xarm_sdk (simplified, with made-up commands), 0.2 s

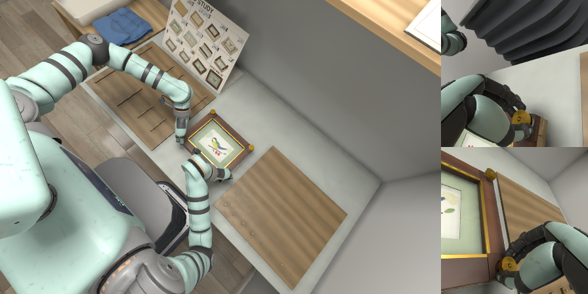R 364 -158 55, 0 0 -100, 69 -72 0, 17, tips 13 24 104, 20 53 105, 6 55 105. L 371 78 56, 0 0 -100, 71 70 0, 17, tips 14 -24 104, 21 -53 106, 5 -55 105. Base. Camera 183 -228 871, 31 18 -93, 68 -73 8
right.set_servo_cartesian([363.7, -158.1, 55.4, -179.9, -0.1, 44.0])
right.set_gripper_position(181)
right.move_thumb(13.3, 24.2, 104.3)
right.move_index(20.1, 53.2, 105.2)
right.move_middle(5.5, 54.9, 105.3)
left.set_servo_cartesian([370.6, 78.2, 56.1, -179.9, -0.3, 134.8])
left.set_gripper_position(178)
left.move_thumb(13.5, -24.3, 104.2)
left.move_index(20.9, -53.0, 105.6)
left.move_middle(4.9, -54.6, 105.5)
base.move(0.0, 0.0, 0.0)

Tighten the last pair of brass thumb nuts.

right.set_servo_cartesian([362.4, -158.6, 55.1, -180.1, 0.4, 47.0])
right.set_gripper_position(196)
right.move_thumb(12.4, 23.5, 104.2)
right.move_index(19.9, 53.8, 105.3)
right.move_middle(5.7, 55.6, 105.3)
left.set_servo_cartesian([371.1, 76.5, 55.7, -180.1, 0.1, 137.3])
left.set_gripper_position(198)
left.move_thumb(13.7, -23.7, 104.1)
left.move_index(20.6, -53.9, 105.4)
left.move_middle(6.0, -56.6, 105.5)
base.move(-0.1, -0.1, 0.0)
